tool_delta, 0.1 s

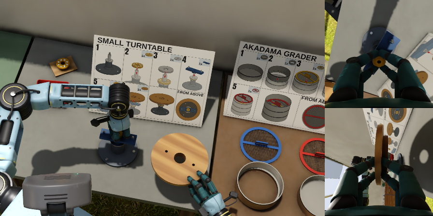R 230 1592 741, -56 -11 82, -7 99 8, 5, tips 19 -11 130, 19 10 130, -19 10 130, -19 -11 131. L -23 1597 901, 0 100 0, -35 0 94, 0, tips 19 6 130, 19 -7 130, -19 -7 131, -19 9 130. Base. Camera 1717, 7 84 53, 100 -8 0

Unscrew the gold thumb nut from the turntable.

R500499500501500500495t500532479i500457462m500457461r500546453 L500500499500500424500t499495498i500509496m500510495r500490496 B500500500
